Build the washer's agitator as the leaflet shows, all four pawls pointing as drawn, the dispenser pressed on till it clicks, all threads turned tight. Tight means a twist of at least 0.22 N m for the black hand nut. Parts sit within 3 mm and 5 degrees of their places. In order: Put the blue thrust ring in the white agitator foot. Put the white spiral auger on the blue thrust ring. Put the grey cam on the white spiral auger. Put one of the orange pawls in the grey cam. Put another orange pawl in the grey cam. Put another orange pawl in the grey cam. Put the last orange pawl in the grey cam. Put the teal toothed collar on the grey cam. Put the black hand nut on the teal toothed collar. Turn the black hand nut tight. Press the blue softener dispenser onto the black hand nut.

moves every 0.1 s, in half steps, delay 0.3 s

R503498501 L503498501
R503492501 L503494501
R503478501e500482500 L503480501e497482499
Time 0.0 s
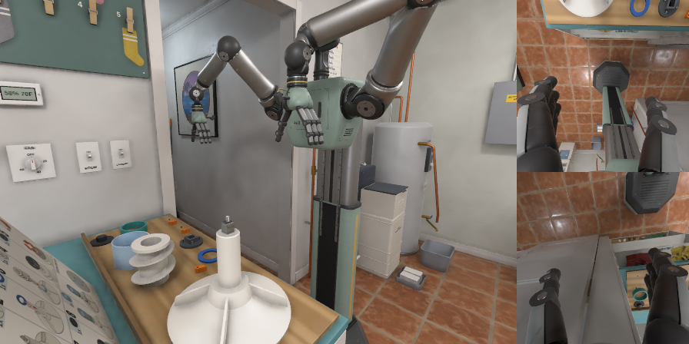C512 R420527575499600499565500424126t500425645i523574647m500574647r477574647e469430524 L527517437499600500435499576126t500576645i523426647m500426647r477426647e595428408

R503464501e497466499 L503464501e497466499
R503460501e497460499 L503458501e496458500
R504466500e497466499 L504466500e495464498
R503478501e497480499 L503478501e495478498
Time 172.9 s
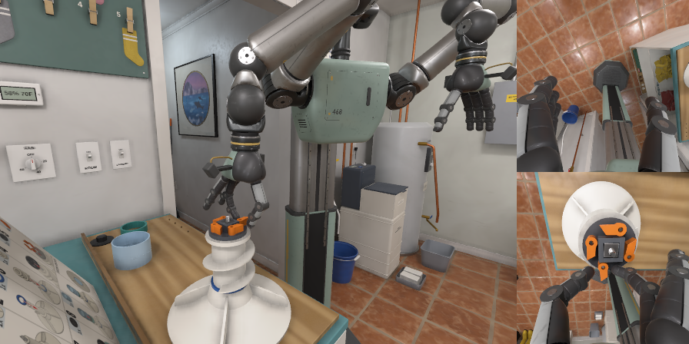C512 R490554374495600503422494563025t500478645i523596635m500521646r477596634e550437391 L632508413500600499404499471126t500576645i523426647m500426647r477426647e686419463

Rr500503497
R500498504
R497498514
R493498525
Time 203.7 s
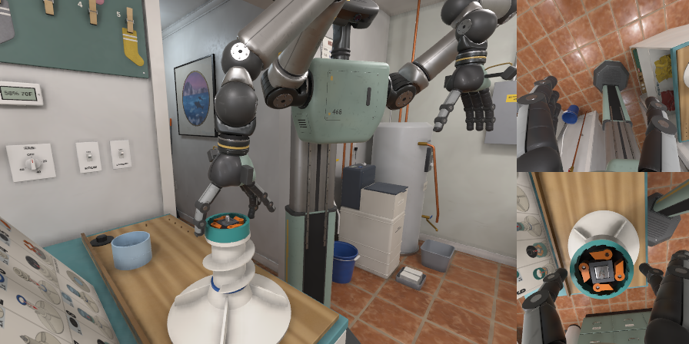C512 R482553370489599513576500565109t500435645i523599632m500563647r477602629e539430390 L632508413500600499404500471126t500576645i523426647m500426647r477426647e686419463

R435480540496518502500t500509500m500490500
R417502550496522500500t500510500m500489500
R408514554496524500500t500508500m500489500e422502481
R408518554496524500500t500507500m500489500e414506482
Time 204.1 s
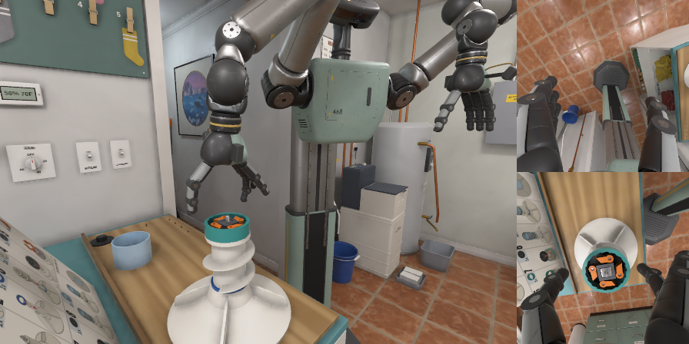C512 R477544374489599512579502561101t500439645i523601631m500558647r477602629e538425394 L632508413500600499404499471126t500576645i523426647m500426647r477426647e686419463

R408516556496526502500t500506500m500489500e416510485
R411516557494526502500t500507500m500489500
R411514557494524502500t500508500m500489500
R411514557496524502500t500509500m500495500
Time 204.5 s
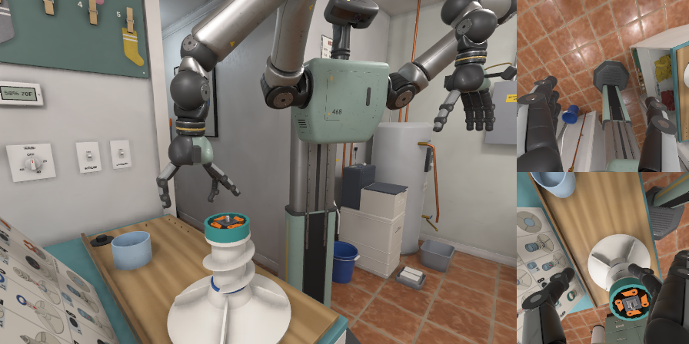C512 R458547385492599511589503545079t500448645i523601631m500544646r477602629e522424391 L632508412500600499404499471126t500576645i523426647m500426647r477426647e686419463

R410518555496524502500t500509500m500496500
R412522554496524500500t500509500
R413524556496524500500t500504500
R415526555494524502500t500505500
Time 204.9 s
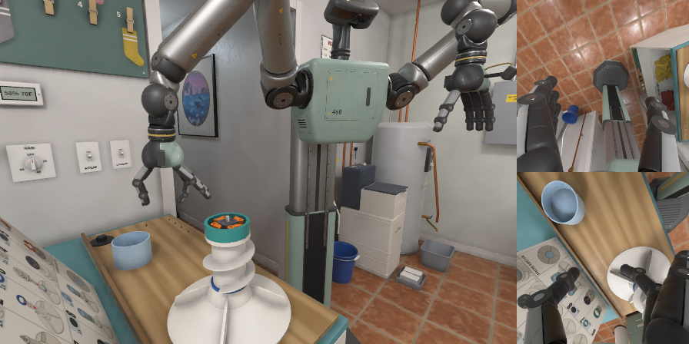C512 R439551397493599509596505528060t500456645i523601631m500534647r477602629e503427390 L632508413500600499404499471126t500576645i523426647m500426647r477426647e686419463

R415528555494526502500t500501500m500498500e407526531
R418530554496526500500t500505499i500500499m500492499r500498502
R418534554496526500500t500502500i500502498m500499500r500501500
R418540554496528502500t500503500i500502498m500498500
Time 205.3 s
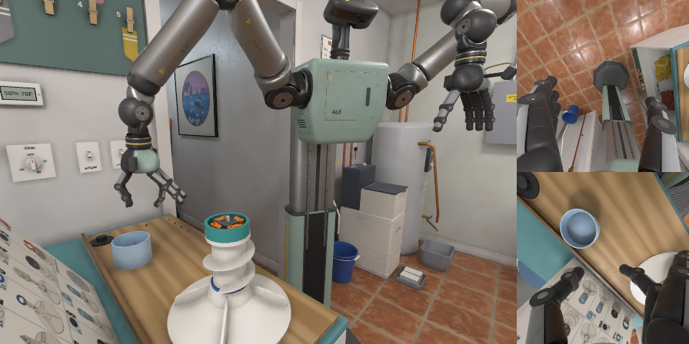C512 R420557409494600507599505509052t500463645i523601631m500533647r477602629e482433393 L632508412500600499404500471126t500576645i523426647m500426647r477426647e686419463

R420542551496526502500i500503498m500504500
R420542551496524500500i500504496m500503500
R421542550496526500500i500502498
R422542552496526502500
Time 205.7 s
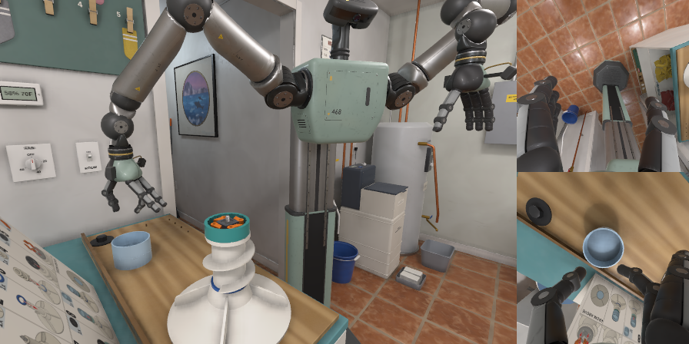C512 R402566420496600505599504489046t500466645i523600632m500529646r477602630e462441402 L632508413500600499404499471126t500576645i523426647m500426647r477426647e686419463

R422542552496524502500
R421544550496526500500
R421542550496526500500
R422542552496524500500
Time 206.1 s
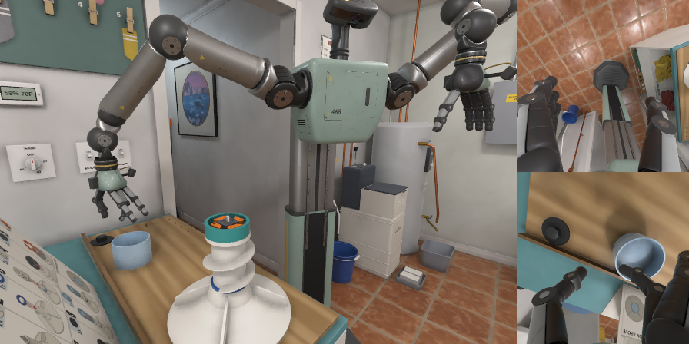C512 R384576430498600503595503470048t500466645i523602629m500532646r477601630e445453414 L632508413500600499404499471126t500576645i523426647m500426647r477426647e686419463

R434536545496520502500
R460526528498514501500
R474514515498510501500
R481512512498508501500
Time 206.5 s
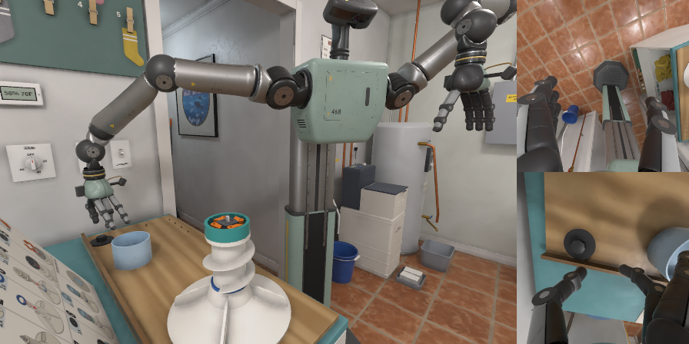C512 R367586441500600501588501452048t500466645i523602629m500532646r477601631e434470431 L632508413500600499404499471126t500576645i523426647m500426647r477426647e686419463

R489520509499506498500e495578571
R484516518500506500500e499578591
R478516525e507560573
R485522517497502503500e506540541
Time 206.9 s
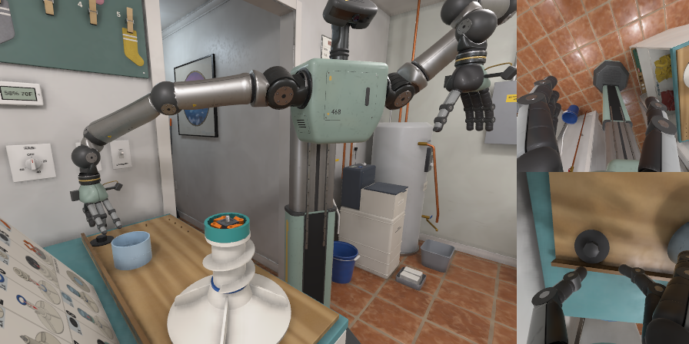C512 R361590444501600500584500446048t500466645i523602629m500532646r477601631e431486442 L632508412500600499404499471126t500576645i523426647m500426647r477426647e686419463

R495518504e505522513
Re503508501
hold
hold
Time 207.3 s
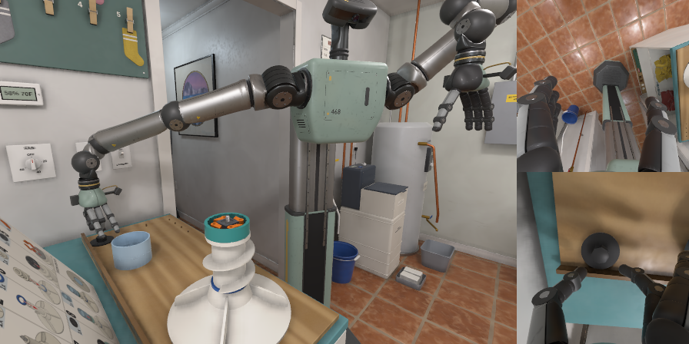C512 R357596447500600500583500444048t500466645i523602629m500532646r477601631e431499457 L631508413500600499404500471126t500576645i523426647m500426647r477426647e686419463

R503496503
hold
hold
hold
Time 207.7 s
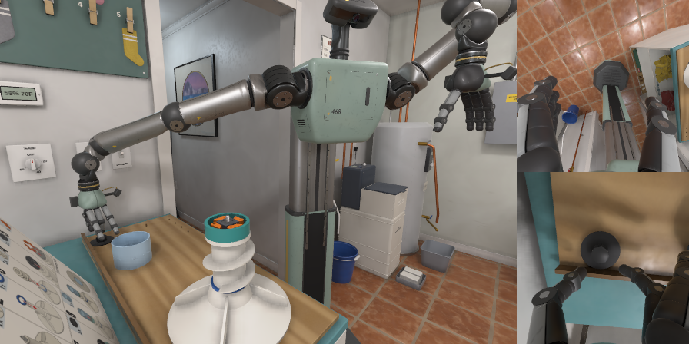C512 R357596446500600500583500444048t500466645i523602629m500532646r477601631e432500457 L632508412500600499404500471126t500576645i523426647m500426647r477426647e686419463

R503500503
R505504507500494500500t500504500m500497500
R507508512500486500500t500502500r500501499e500502500
R507512517500480500500t500507498i500497503m500490498r500499500e499500498
R508516518500478500500t500502500i500501500m500498500r500502498
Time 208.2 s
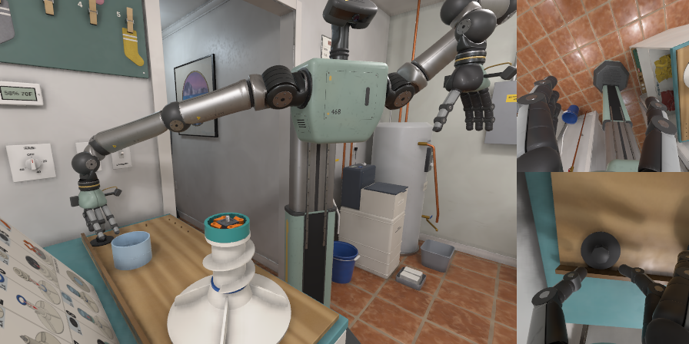C512 R357596446500600500583500444048t500466645i523602629m500532646r477601631e432500457 L632508413500600499404500471126t500576645i523426647m500426647r477426647e686419463

R506522515500486500500t500503500i500500499m500496500r500502498
R506524508t500508499i500498501m500490498r500501499
R504514505t500500501i500502498m500501501r500504496
R502504504i500502498r500504496
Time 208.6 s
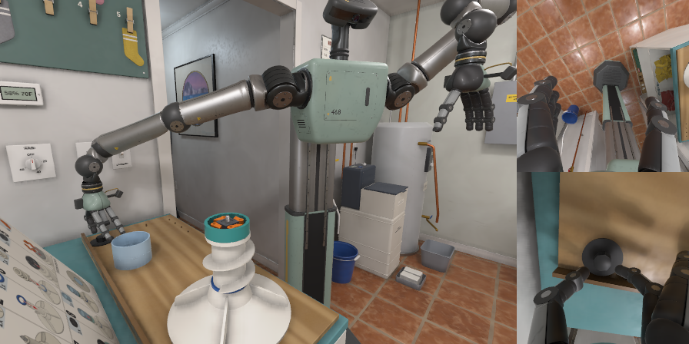C512 R358599449500600500590500456037t500471644i523602630m500525645r477599633e432500457 L632508413500600499404500471126t500576645i523426647m500426647r477426647e686419463

Rt500496501i500505496m500507502r500503498
Rt500502500m500499500r500504496
Rt500506500m500495500
hold
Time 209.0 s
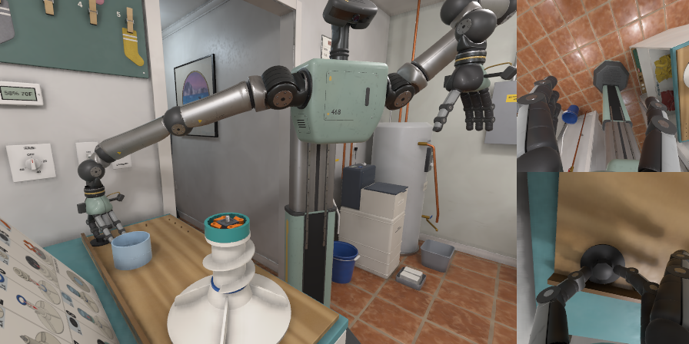C512 R359603450500600500590500457034t500473645i523599633m500525646r477598633e433503459 L632508413500600499404500471126t500576645i523426647m500426647r477426647e686419463

Rt500506500m500495500
Rt500501500m500499500
Rt500506498i500500499m500490497r500499502
Rt500512496i500497502m500482494r500496503
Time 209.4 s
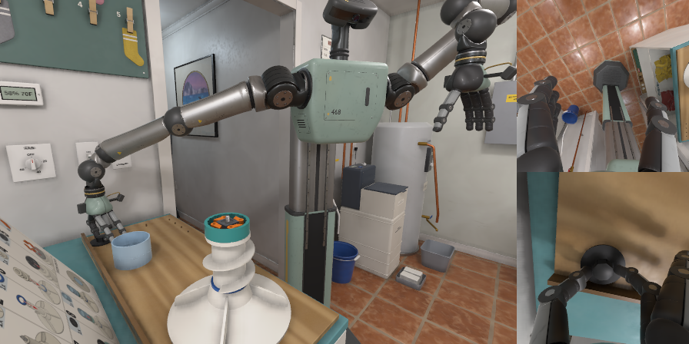C512 R359603450500600500590500457030t500475645i523601630m500523647r477602630e433503459 L632508413500600499404500471126t500576645i523426647m500426647r477426647e686419463

Rt500516494i500494505m500476490r500494505
Ri500494505r500494505
Rt500516494i500495503m500477491r500494505
Ri500496502r500493505
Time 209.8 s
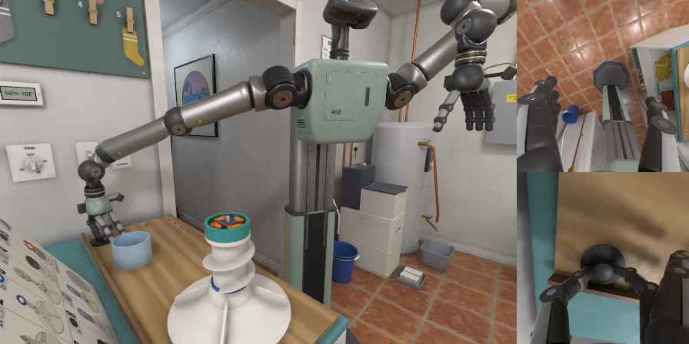C512 R359603450500600500590500457026t500477645i523597634m500521647r477600631e433503459 L632508413500600499404500471126t500576645i523426647m500426647r477426647e686419463

Ri500497502r500493504
Ri500493504r500493504
Rr500493504
Ri500495503r500493504
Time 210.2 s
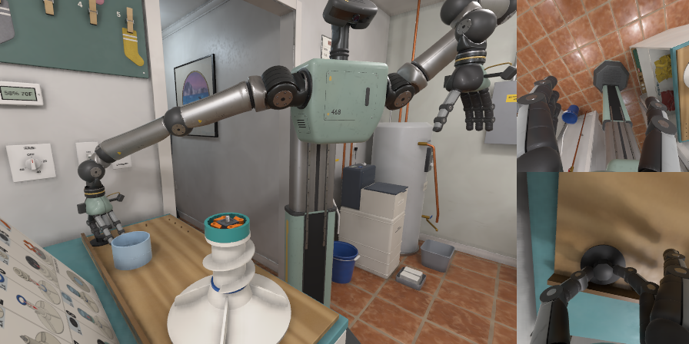C512 R359603450500600500590500457026t500478645i523590639m500521646r477592637e433503459 L632508413500600499404500471126t500576645i523426647m500426647r477426647e686419463

Ri500496502r500494503
Rr500494503
R505496502
Ri500498501r500496502
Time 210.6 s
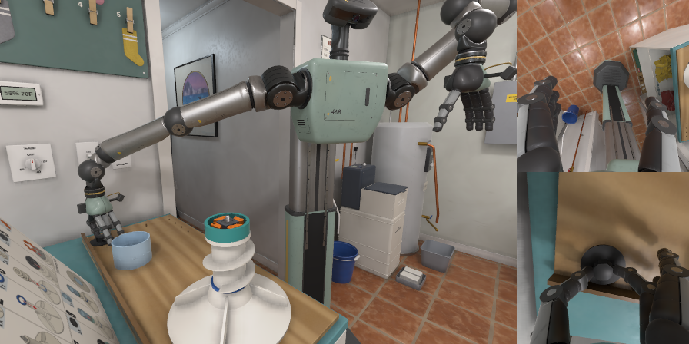C512 R359603450500600500590500457026t500478645i523584643m500521646r477584642e433503459 L632508413500600499404500471126t500576645i523426647m500426647r477426647e686419463

R504496500500498500500
hold
hold
hold
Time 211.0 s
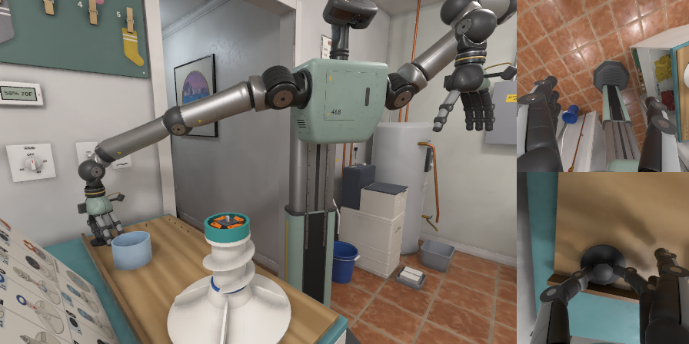C512 R359603450500600500590500457026t500478645i523581644m500521646r477578645e432503458 L632508413500600499404500471126t500576645i523426647m500426647r477426647e686419463

R503478503e494474485
R504462500500498500500e488448466
R513460495500492500500
R522464491500482500500
R530460483500464500500
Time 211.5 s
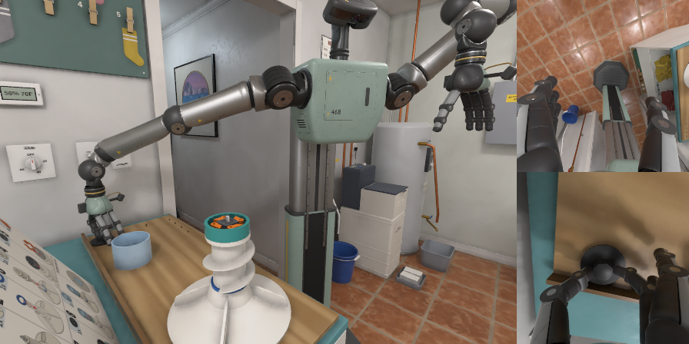C512 R359601450500600500591500458026t500478645i523580644m500521646r477578645e432501457 L632508413500600499404500471126t500576645i523426647m500426647r477426647e686419463

R541458478499450498500
R549454477501440497500
R555452475502434499500
R557450472500432500500
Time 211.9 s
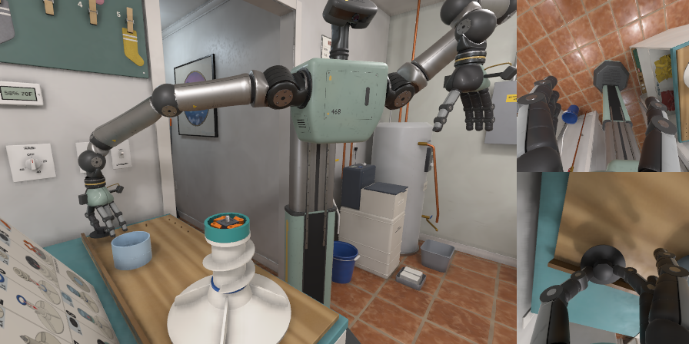C512 R363593447499600500596500472026t500478645i523580645m500521646r477578645e431485442 L632508413500600499404500471126t500576645i523426647m500426647r477426647e686419463

R556450472499434498500
R557448470501432497500
R561448466502430499500
R565448464502432499500
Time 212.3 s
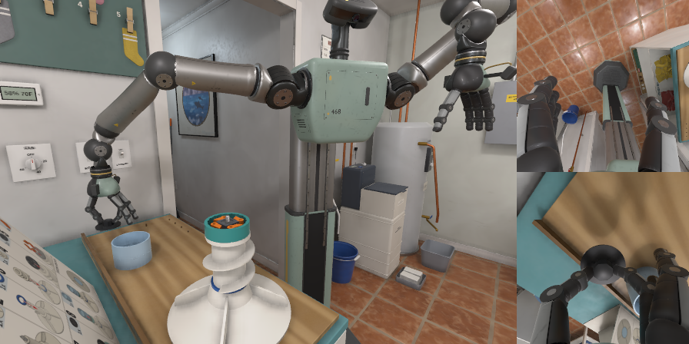C512 R374583441499600500598501519026t500478645i523580645m500521646r477578645e436467427 L632508413500600499404500471126t500576645i523426647m500426647r477426647e686419463

R570448464501434497500
R571452463499432498500
R571456463499432498500
R568460465501432497500
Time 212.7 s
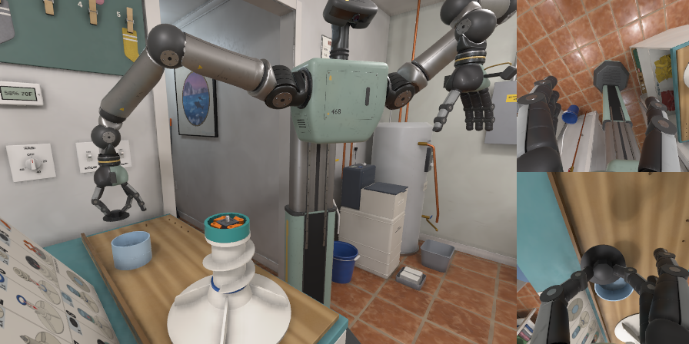C512 R386571434499600500576501565026t500478645i523580645m500521646r477577645e446457412 L632508413500600499404500471126t500576645i523426647m500426647r477426647e686419463

R562466467501432497500
R559474469499432498500
R555478470499432498500
R552480474499434498500e553494467
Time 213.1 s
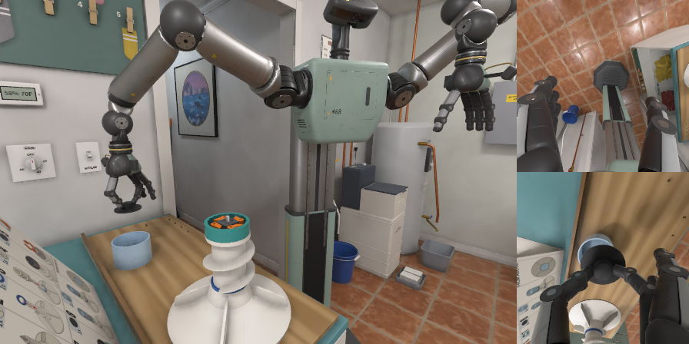C512 R401562425499600500534500594026t500478645i523580645m500521646r477577645e460451398 L632508413500600499404500471126t500576645i523426647m500426647r477426647e686419463

R554480473499432498500e553492471
R556482472499432498500
R559482469500432500500
R562484467500434500500
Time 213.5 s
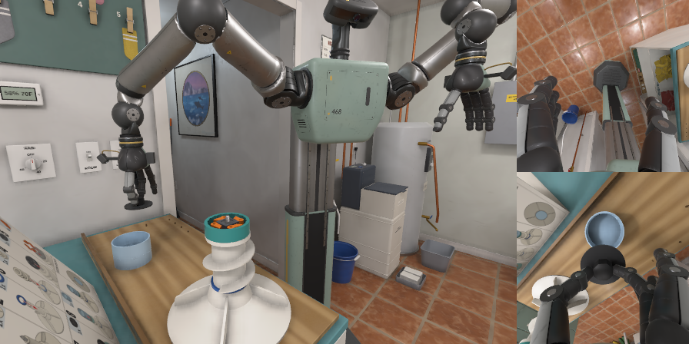C512 R413557418500600500484500599026t500478645i523580645m500521646r477577645e472450390 L632508412500600499404500471126t500576645i523426647m500426647r477426647e686419463

R566482466499432498500
R566482466501432497500
R568482465502432499500
R568484465499434498500e581492486
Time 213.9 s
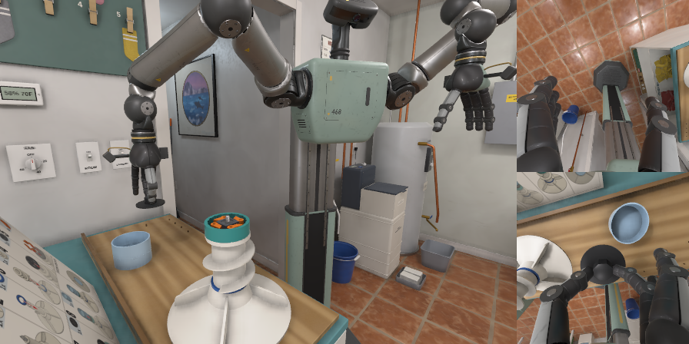C512 R426553410499600500437500578026t500478645i523580645m500521646r477577645e486450383 L632508413500600499404500471126t500576645i523426647m500426647r477426647e686419463

R569482462499432498500e576480496
R567482463499432498500e579484497
R568482465500434500500e582492500
R568482465500432500500e581484507
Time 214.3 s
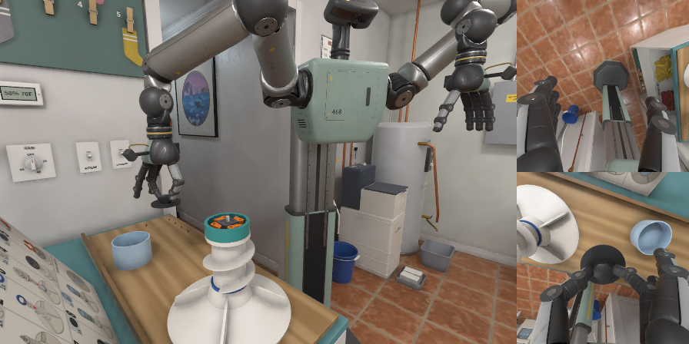C512 R440550402500600500407500537026t500478645i523580645m500521646r477577645e503450378 L632508412500600499404500471126t500576645i523426647m500426647r477426647e686419463

R567482463499434498500e574468517
R567482463499434498500e571476518
R568482465499434498500e577490518
R555486470500444500500e565500514
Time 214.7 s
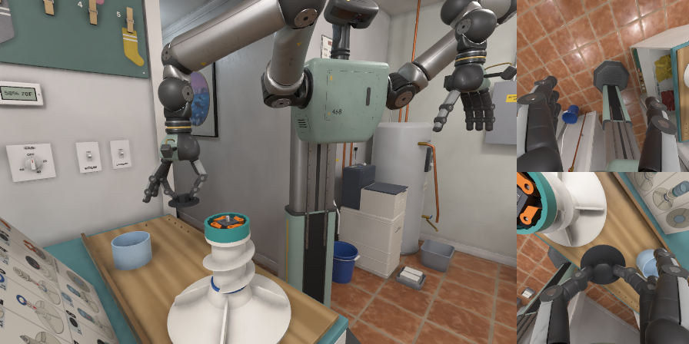C512 R454547393499600500401499486026t500478645i523580645m500521646r477577645e520446378 L632508413500600499404500471126t500576645i523426647m500426647r477426647e686419463

R540490477502460499500
R532496478501478497500
R530502474499492498500
R518502481
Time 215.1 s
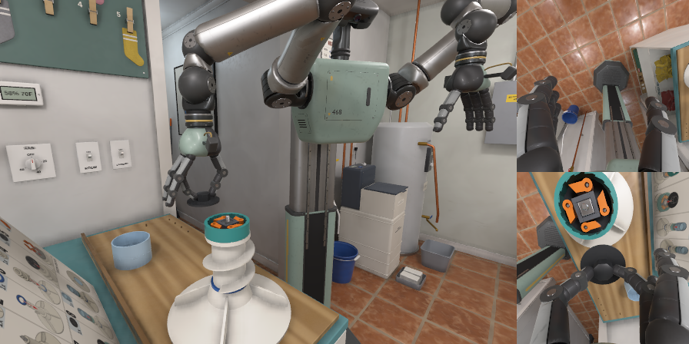C512 R468543385499600500418499443026t500478645i523580645m500521646r477577645e536443382 L632508413500600499404500471126t500576645i523426647m500426647r477426647e686419463

hold
hold
hold
hold
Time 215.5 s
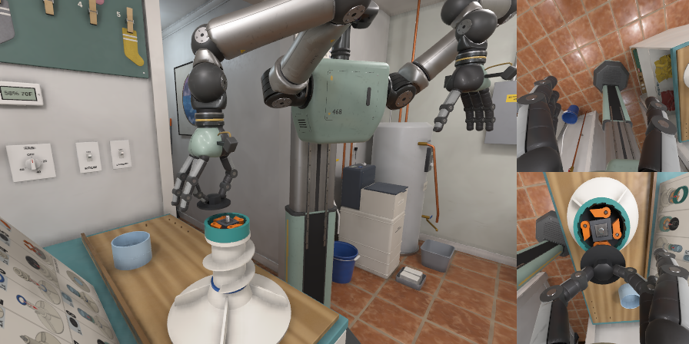C512 R474543380500600500424500435026t500478645i523580645m500521646r477577645e542444383 L632508413500600499404500471126t500576645i523426647m500426647r477426647e686419463

hold
hold
R499500503
hold
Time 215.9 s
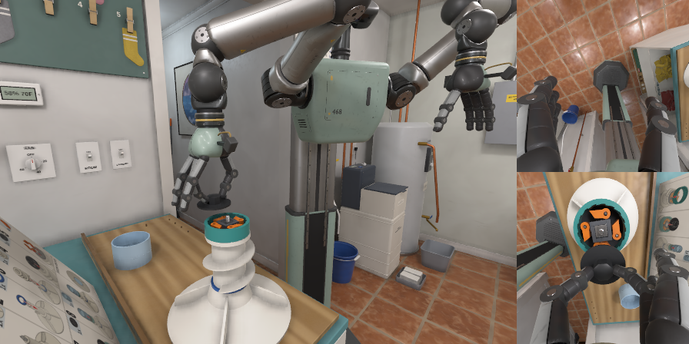C512 R474543380500600500424500435026t500478645i523580645m500521646r477577645e541444383 L632508413500600499404500471126t500576645i523426647m500426647r477426647e686419463

hold
R499498503
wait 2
R506500493
R515500483
R524500475
R528498473
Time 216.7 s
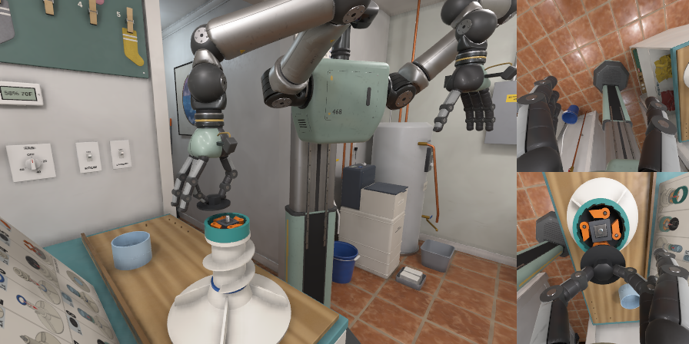C512 R474543380500600500424500435026t500478645i523580645m500521646r477577645e541444383 L632508413500600499404500471126t500576645i523426647m500426647r477426647e686419463

R528498473
R526500474
R518502481
R511504489
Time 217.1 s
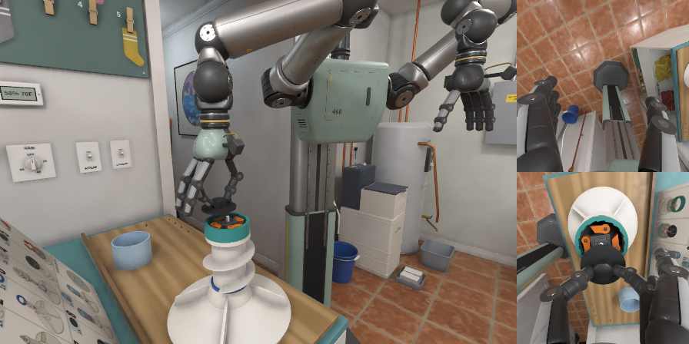C512 R478544374500600500424500435026t500478645i523580645m500521646r477577645e545445384 L632508413500600499404500471126t500576645i523426647m500426647r477426647e686419463

R505504496
hold
hold
hold
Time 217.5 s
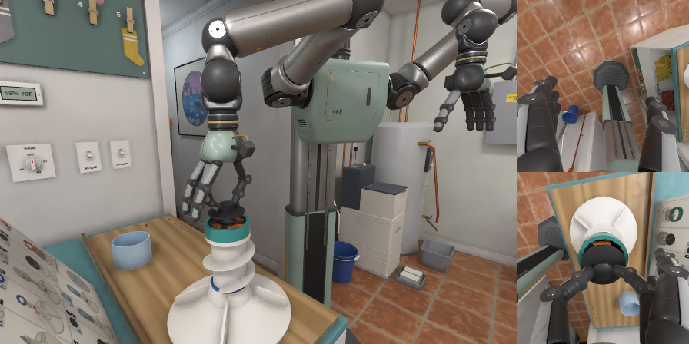C512 R482544370500600500424500435026t500478645i523580645m500521646r477577645e548445385 L632508413500600499404499471126t500576645i523426647m500426647r477426647e686419463

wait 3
R499500503
R499502503
R501504502
R501506502
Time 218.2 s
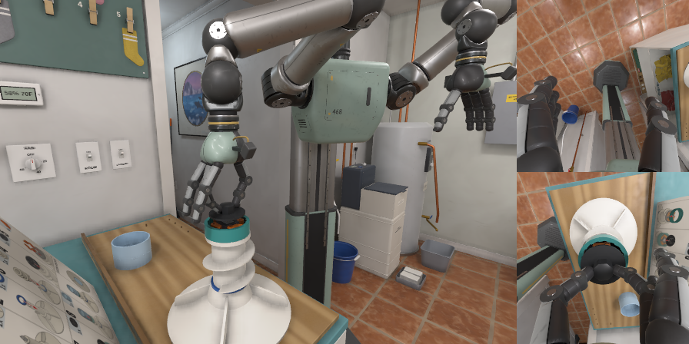C512 R482545369500600500424500435026t500478645i523580645m500521646r477577645e548446385 L632508413500600499404499471126t500576645i523426647m500426647r477426647e686419463

R500506504
R500506504
R499508503
R499510503
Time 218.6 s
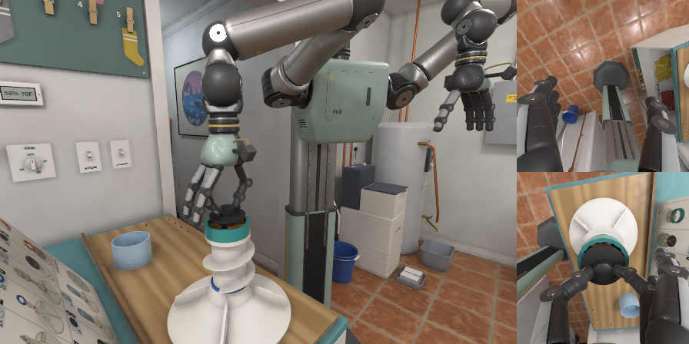C512 R482546369500600500424500435026t500478645i523580645m500521646r477577645e548446385 L632508413500600499404499471126t500576645i523426647m500426647r477426647e686419463

R499508503
hold
hold
hold
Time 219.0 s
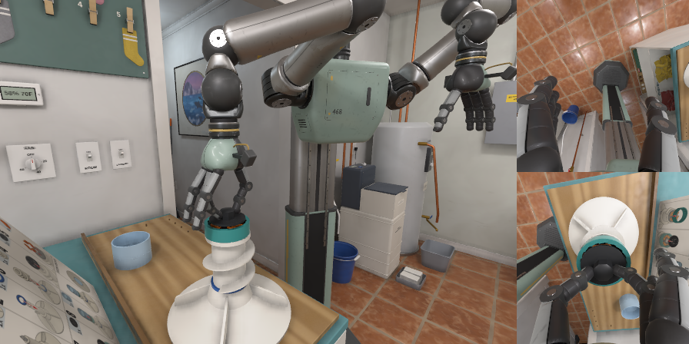C512 R482548370500600500424500435025t500478645i523580645m500521646r477577645e548448384 L632508413500600499404499471126t500576645i523426647m500426647r477426647e686419463

R498502501500510500500e498496501
R498502501500528500500e501492502
R498500501499560503500
R496500502499592503500
R496500502500604500500e491480504
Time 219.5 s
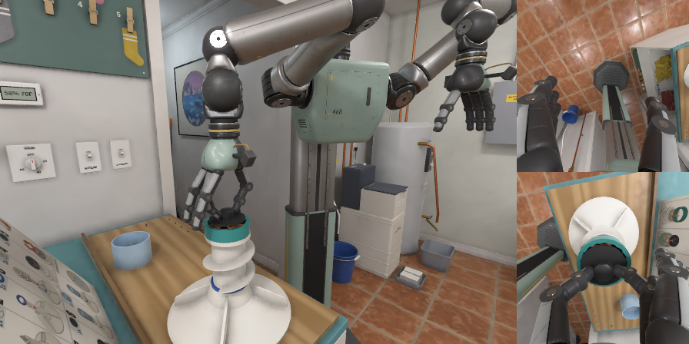C512 R482548370500600500422500437025t500478644i523580645m500521646r477577645e548447384 L632508413500600499404499471126t500576645i523426647m500426647r477426647e686419463

R496500502500608500500
R497502503499610503500
R497500503499608503500e492480506
R497500503500608500500
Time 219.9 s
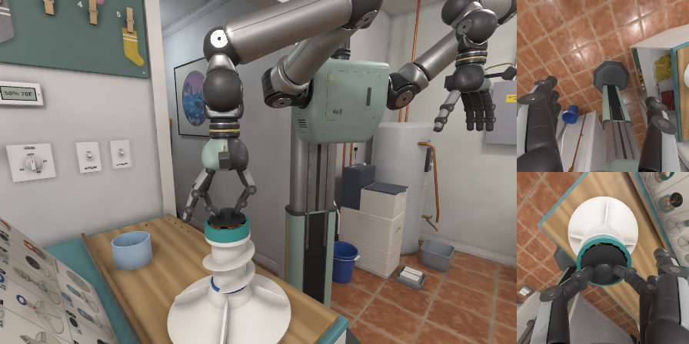C512 R482548370500600500400500491025t500478644i523580645m500521646r477577645e546444385 L632508413500600499404499471126t500576645i523426647m500426647r477426647e686419463

R497500503500610500500
R497500503501608502500
R498500505501606502500e490480508
R500500504500606500500
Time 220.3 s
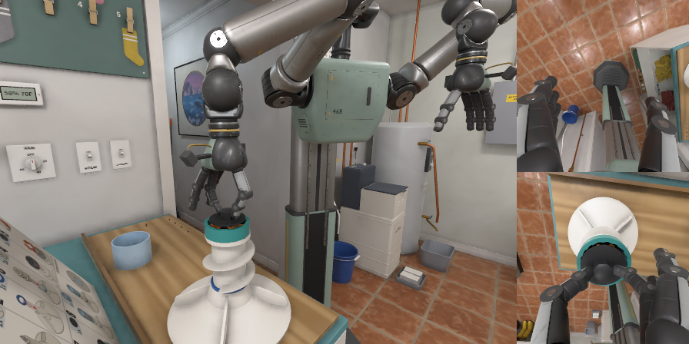C512 R482548370500600499425501566025t500478644i523580645m500521646r477577645e544440386 L632508413500600499404499471126t500576645i523426647m500426647r477426647e686419463

R500500504500608500500
R500500504501608502500
R500500504501608502500e488482507
R502500504500606500500
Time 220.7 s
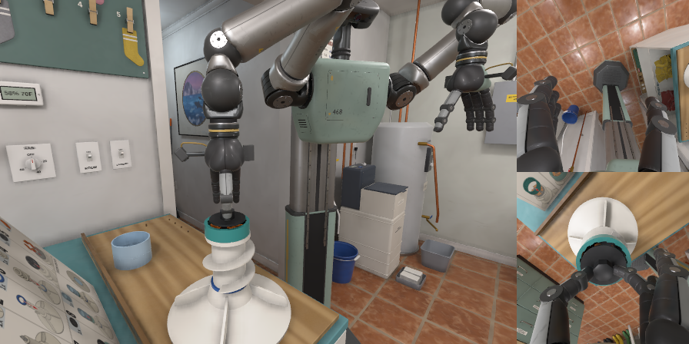C512 R482548370500600499496501600025t500478644i523580645m500521646r477577645e542435388 L632508413500600499404499471126t500576645i523426647m500426647r477426647e686419463

R502498504500606500500
R502500504500606500500
R501500502500608500500
R503498501500606500500e480480509
